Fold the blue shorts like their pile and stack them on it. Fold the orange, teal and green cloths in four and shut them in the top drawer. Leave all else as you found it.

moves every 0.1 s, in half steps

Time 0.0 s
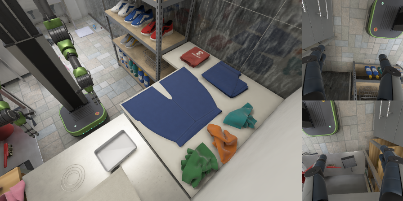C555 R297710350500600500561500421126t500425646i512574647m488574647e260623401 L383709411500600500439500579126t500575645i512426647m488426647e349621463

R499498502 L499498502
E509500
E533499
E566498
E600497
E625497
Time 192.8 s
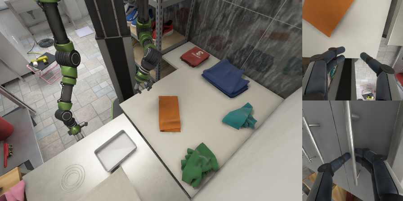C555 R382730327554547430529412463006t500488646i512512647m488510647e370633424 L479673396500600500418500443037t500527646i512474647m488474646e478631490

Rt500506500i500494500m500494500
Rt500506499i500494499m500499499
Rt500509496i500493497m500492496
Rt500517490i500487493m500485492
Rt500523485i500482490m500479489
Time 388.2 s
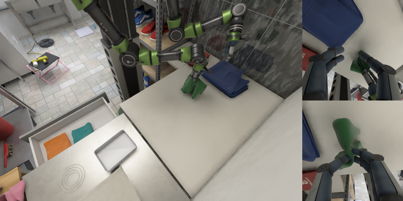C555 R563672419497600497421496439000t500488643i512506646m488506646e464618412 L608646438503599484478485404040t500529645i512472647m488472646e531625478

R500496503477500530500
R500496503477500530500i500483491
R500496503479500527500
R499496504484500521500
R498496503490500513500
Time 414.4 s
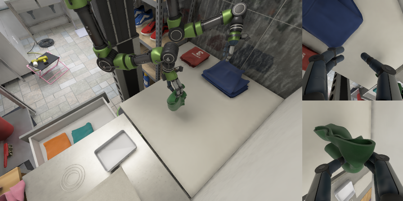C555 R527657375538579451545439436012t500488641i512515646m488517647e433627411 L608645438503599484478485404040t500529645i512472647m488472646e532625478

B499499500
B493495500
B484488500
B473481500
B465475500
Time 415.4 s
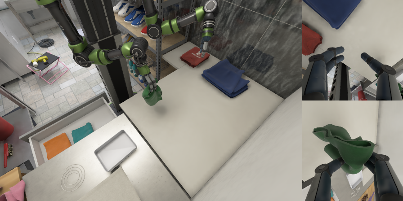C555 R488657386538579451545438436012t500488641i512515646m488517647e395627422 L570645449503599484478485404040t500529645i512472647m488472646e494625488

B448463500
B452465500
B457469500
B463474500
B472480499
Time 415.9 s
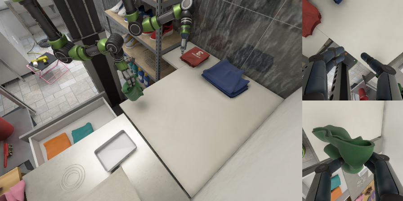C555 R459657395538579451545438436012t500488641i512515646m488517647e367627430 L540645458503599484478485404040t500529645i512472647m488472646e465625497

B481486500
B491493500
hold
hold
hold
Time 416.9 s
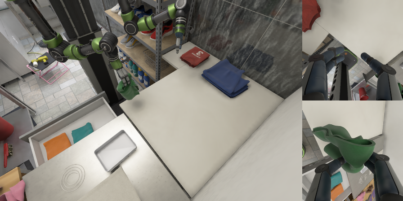C555 R453657396538579451545438435012t500488641i512515646m488517647e360627432 L535645459503599484478485404040t500529645i512472647m488472646e459625499

hold
hold
R483498499
R462498496
R438500493500498500500
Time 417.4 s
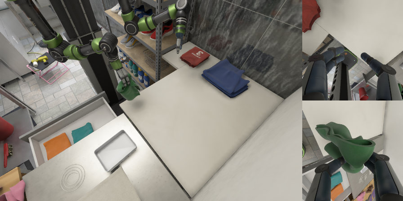C555 R452657396538579451545439435012t500488641i512515646m488517647e359627432 L536645459503599484478485404040t500529645i512472647m488472646e459625499

R420500486499498502500
R410502486
R405504485499498502500
R404506487
R404508487499498502500
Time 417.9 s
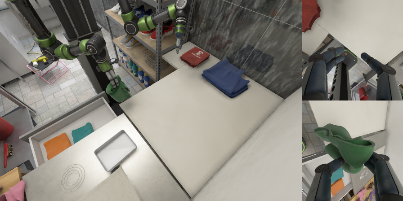C555 R436658393538579452547439436012t500488641i512515646m488517647e345628436 L535645459503599484478485404040t500529645i512472647m488472646e459625499

R406508488
R404510490499498504500
R406510491
R405512490502498504500
R402516490505500504500
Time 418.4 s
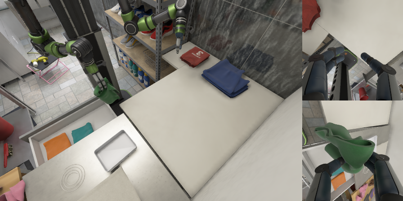C555 R418660391537580453549440437012t500488641i512515646m488517647e331625444 L535645459503599484478485404040t500529645i512472647m488472646e459625499

R397520489506500505500
R395524490508500506500
R396530491507500508500
R402534496507500508500
R413540499507500508500
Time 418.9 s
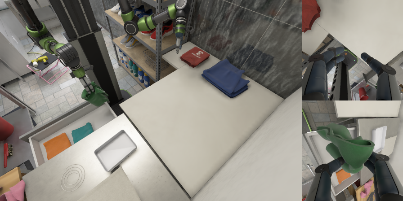C555 R398665389534584457551445434012t500487642i512515646m488516647e324621458 L535645459503599484478485404040t500529645i512472647m488472646e459625499

R431544505508500509500
R447552510510502507500
R461564515511500509500
R471574515511500509500t500517492
R479574514510500510500
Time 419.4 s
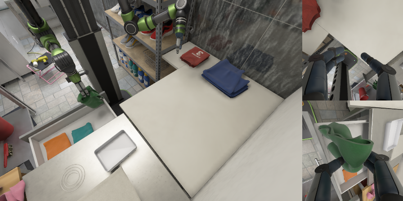C555 R387676390529588463554453430012t500487642i512515646m488516647e325619465 L535645459503599484478485404040t500529645i512472647m488472646e459625499

R486564512508500509500
R492542507t500518492
R495522504503500502500
hold
hold
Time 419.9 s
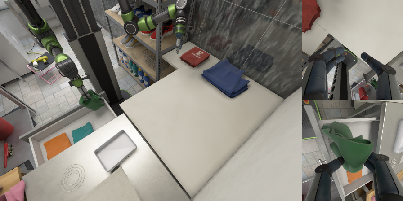C555 R386685391526591466555458428012t500486642i512515646m488516646e326620464 L535645459503599484478485404040t500529645i512472647m488472646e459625499

hold
hold
hold
hold
R495504496502498501500
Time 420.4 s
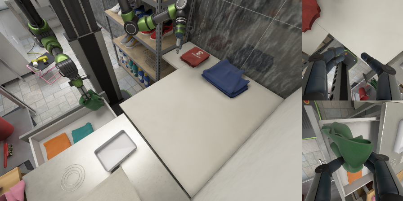C555 R386685392526591466555458428012t500486642i512515646m488516646e326620464 L535645459503599484478485404040t500529645i512472647m488472646e459625499

R489510491502494501500
R483520482503490502500
R480528477503488502500
R479534474503486502500
R482536474503486502500
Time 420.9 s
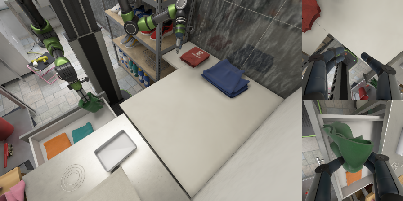C555 R383689388526592470560460431012t500486642i512515646m488515646e330621463 L535645459503599484478485404040t500529645i512472647m488472646e459625499

R488538476503486502500
R491538478504486505500
R496538482504486505500
R501540486504488505500
R507542488504490505500
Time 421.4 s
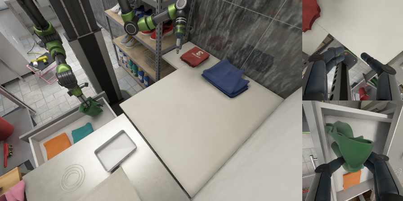C555 R382696384527593474567463436011t500486642i512514646m488515646e335623460 L535645459503599484478485404040t500529645i512472647m488472646e459625499

R509544489504492505500
R511542489505494506500
R513540487
R517536485505496504500
R519532482505498504500
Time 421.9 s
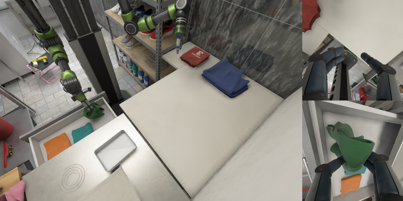C555 R385705381524594478571467437011t500486643i512514646m488515646e338625453 L535645459503599484478485404040t500529645i512472647m488472646e459625499

R524530478505498504500
R527528478504498505500
R529526475504500505500
R529526475
R529526475503500502500
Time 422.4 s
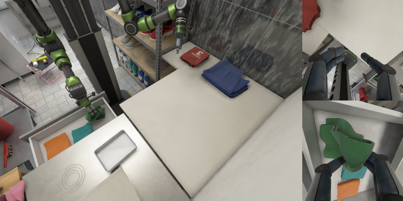C555 R390711377521596481572471437011t500486643i512514646m488514646e343627444 L535645459503599484478485404040t500529645i512472647m488472646e459625499

R529526475503498502500
R529524475
R528524476
R528524476502500501500
R528524476
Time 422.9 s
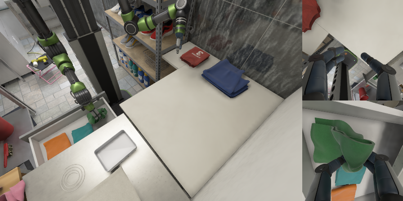C555 R396716372520596482572473437011t500486643i512514646m488514646e349628436 L535645459503599484478485404040t500529645i512472647m488472646e459625499

R528526476502500501500
R528526476
R528526473
R527526475
R527526475
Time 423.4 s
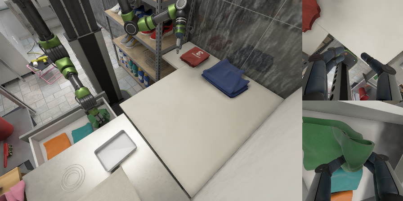C555 R402721367520597483572474436011t500486643i512514646m488514646e356627427 L535645459503599484478485404040t500529645i512472647m488472646e459625499

R527524478
R523520480
R517516485
R510510490
hold
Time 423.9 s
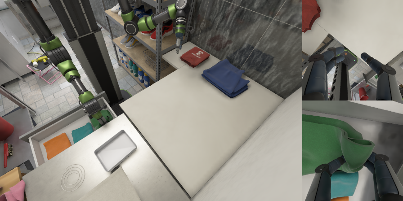C555 R407726363520597483572474436011t500486643i512514646m488514646e361626421 L535645459503599484478485404040t500529645i512472647m488472646e459625499

hold
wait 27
Rt500514494i500488495m500486495
R498500503t500498500i500504499m500503499
R496500505502500501500t500480503i500520501m500519501
Rt500475503i500524501m500524501
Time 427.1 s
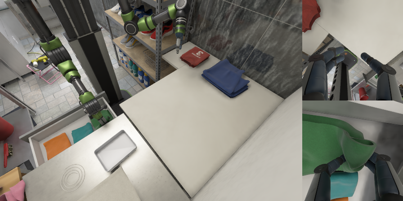C555 R407726363519597483572474436022t500481644i512520646m488520646e361626421 L535645459503599484478485404040t500529645i512472647m488472646e459625499

R494498505t500475501i500524500m500523500
R494498505t500487500i500512500m500513500
R494498505t500496500i500504500m500504500
R494498505502500501500t500501500
R494498505i500499500
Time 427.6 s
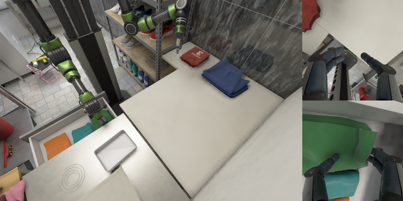C555 R406726364519597484573475436064t500459646i512540647m488540647e361626421 L535645459503599484478485404040t500529645i512472647m488472646e459625499

hold
R495498504
R495498504
R494498505500500503500
hold
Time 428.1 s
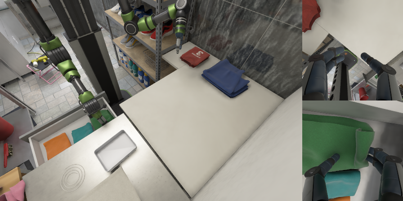C555 R405726365518597484573476436063t500459645i512539647m488540647e360626422 L535645459503599484478485404040t500529645i512472647m488472646e459625499

R495498504
hold
R495498504
R495498504502500501500
R495496504
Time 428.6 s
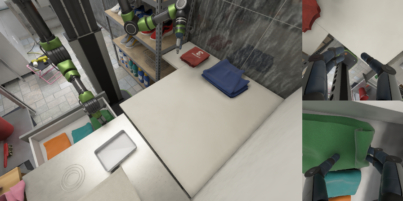C555 R405726365517597485573477436063t500459645i512539647m488540647e360626422 L535645459503599484478485404040t500529645i512472647m488472646e459625499

R495492504
R494486501
R492478501498500499500
R491468498
R490462500
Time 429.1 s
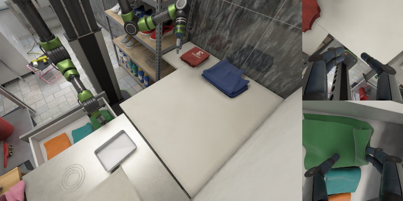C555 R404723365517597485573477436063t500459645i512539647m488540647e359627424 L535645459503599484478485404040t500529645i512472647m488472646e459625499

R491456498500500497500
R490454500498500496500
R489452501496500495500
R490450503493500492500
R489446504493500492500
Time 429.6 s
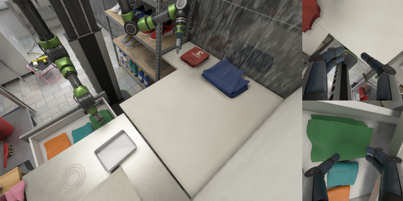C555 R402714365519597483572474436063t500459645i512539647m488540647e354627429 L535645459503599484478485404040t500529645i512472647m488472646e459625499

R488442506492500491500
R487438507492500491500
R486436509492500491500
R484432511492500491500
R482430514490500490500
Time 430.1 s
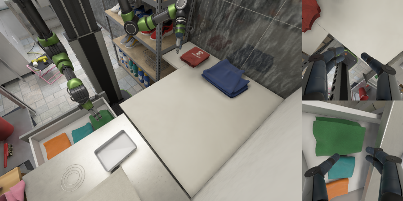C555 R400702366525594478571466438063t500459645i512539647m488540647e349628437 L535645459503599484478485404040t500529645i512472647m488472646e459625499

R478428519490500487500
R474426521490500487500
R473434522490500490500
R478446519493500492500
R485466513
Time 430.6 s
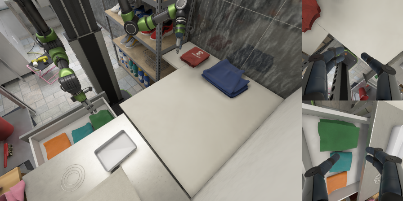C555 R396688370532590472568457440063t500459645i512539647m488540647e342627447 L535645459503599484478485404040t500529645i512472647m488472646e459625499

R492482507
hold
hold
hold
hold
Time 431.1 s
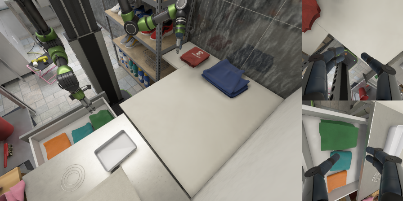C555 R395686370533590471568456440063t500459645i512539647m488540647e341626448 L535645459503599484478485404040t500529645i512472647m488472646e459625499

hold
B495495500
B485487500
B475478500
B466470500
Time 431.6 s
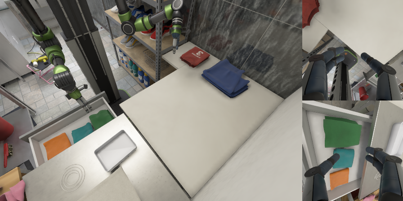C555 R387686372532590471568457440063t500459645i512539647m488540647e334626450 L527646460502599485478485404040t500529645i512472647m488472646e451625500

L482490504 B459464500
B455459500
B453458500
B454459500
B458462500
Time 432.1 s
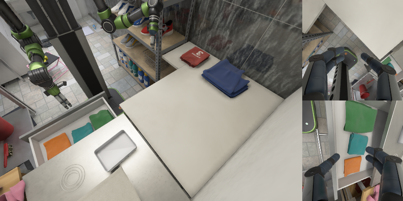C555 R353686378533590471567456440063t500459645i512539647m488540647e303626455 L493645466503599484478486404040t500529645i512472647m488472646e420625506

B464467500
B471474500
B479482500
B490491500
hold
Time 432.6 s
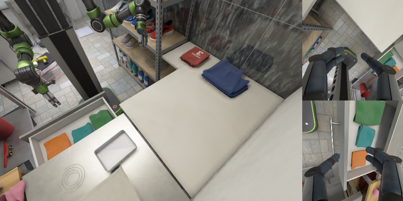C555 R337686381533590471567456441063t500459645i512539647m488540647e285626458 L477644469504599484478485404040t500529645i512472647m488472646e402625509

hold
hold
hold
R493498502
hold
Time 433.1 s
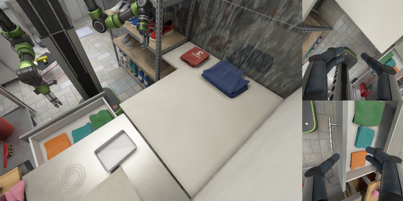C555 R339686381533590471568457440063t500459645i512539647m488540647e285626458 L479645469503599484478485404040t500529645i512472647m488472646e403625509

hold
hold
hold
hold
hold
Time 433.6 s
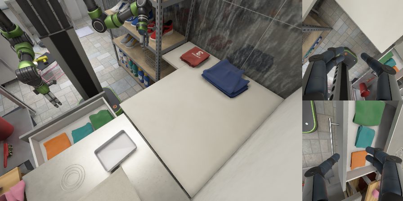C555 R339686381533590471568457440063t500459645i512539647m488540647e285626458 L479645469503599485478486404040t500529645i512472647m488472646e403625509

hold
hold
R489500511495502496500t500506500i500494500m500494500
R482502524492506491500t500512500i500488500m500488500
R472506539485510483500t500512500i500488500m500488500
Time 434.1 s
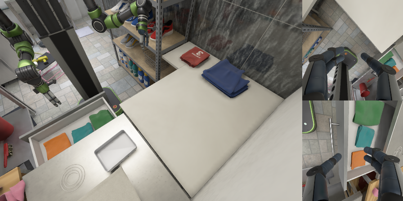C555 R338686382534589469566453441049t500467646i512533647m488533647e284626461 L479645469503599485478486404040t500529645i512472647m488472646e402625509

R464510550479512479500t500503499i500497499m500497499
R460516555474514475500t500512497i500491498m500490498
R459520554472516474500t500503499i500498499m500497499
R462526549472516474500t500512497i500491498m500490498
R467534543474514475500t500497502i500500501m500501501
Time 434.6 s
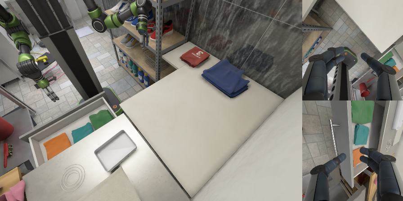C555 R331690392544575451551434444029t500478643i512524645m488523645e273619480 L479645469503599484478485404040t500529645i512472647m488472646e403625509

R471548538474512478500t500504500i500496500m500496500
R474556533474512478500t500495502i500503501m500503501
R479556527477510480500i500502501
R484548521482508484500t500496501
R489532511
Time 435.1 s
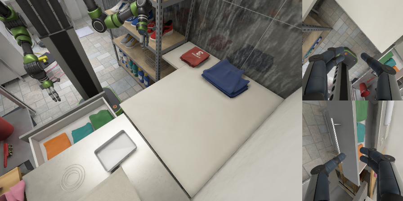C555 R327700397549560437537420452035t500474645i512526646m488525646e268612490 L479645469503599484478485404040t500529645i512472647m488472646e403625509

R494516505494502495500
R496506502
hold
hold
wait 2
R499508502e497510498 L497508500e500510500
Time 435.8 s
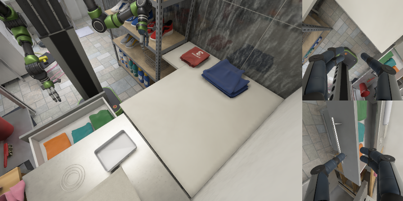C555 R326701397550559436536419454035t500473645i512526647m488525646e269612491 L479645469503599484478485404040t500529645i512472647m488472646e403625509

R499524502e497526498 L497524500e500524500
R498544499e500542497 L497544500e500542500
R498560499e501554496 L498558499e497552500
R498566499e501558496 L500564500e497556500
R497564500e500558497 L499562502e497556500
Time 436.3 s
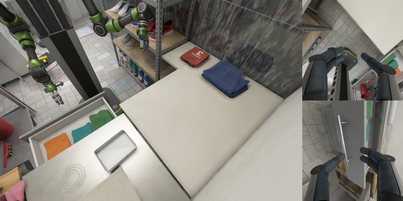C555 R327711397550559436536419454035t500473645i512526647m488525646e269619490 L479655469503599484478485404040t500529645i512472647m488472646e402632509

R497560500e500558497 L497558500e497556500
R497556500e500556500 L497554500e500556500
R498548499e499554502 L497548500e503556500
R500534500e496546505 L497534500e506550499
hold
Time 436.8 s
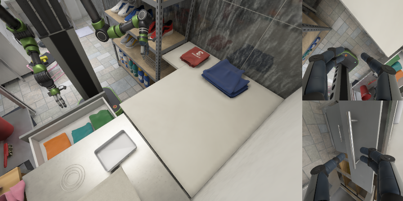C555 R327720397550559436536419454035t500473645i512526647m488525646e269630490 L479665469503599484478485404040t500529645i512472647m488472646e402643509

R499508502
hold
hold
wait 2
R502506494497500498500
R507514488494500495500
